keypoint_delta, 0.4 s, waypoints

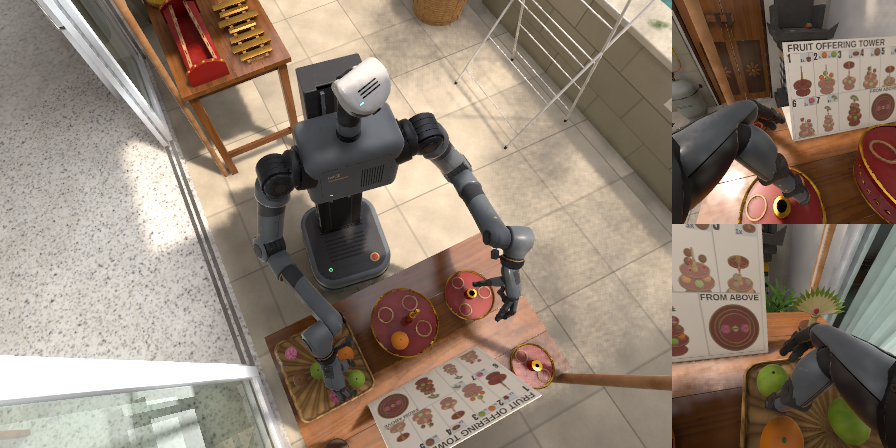R 17 1265 -29, 49 87 -3, -7 0 -100, 65, tips 17 6 124, 27 87 125, 6 88 125, -13 40 67. L 447 1168 199, -49 82 -29, -50 0 86, 96, tips 17 13 122, 29 -106 123, 6 -107 125, -13 -41 67. Base. Camera 1335, -2 93 37, 100 3 0

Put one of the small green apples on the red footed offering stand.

R512531499501500481504499519t500511500i499494500m500490500r500500500 L500500500t500500500r500500500 B500500500
